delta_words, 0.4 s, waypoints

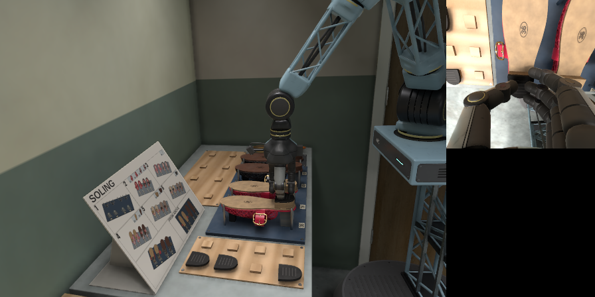R 154 485 942, 1 100 0, 24 0 97, 12, tips 0 -17 172, 30 23 178, 0 18 175, -30 17 175. Camera 604, -2 33 94, 100 6 0

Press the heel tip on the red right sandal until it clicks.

R left 1 up 16 near 15 tipaway 0 open 83t500459502i500526500m500538502r500538502
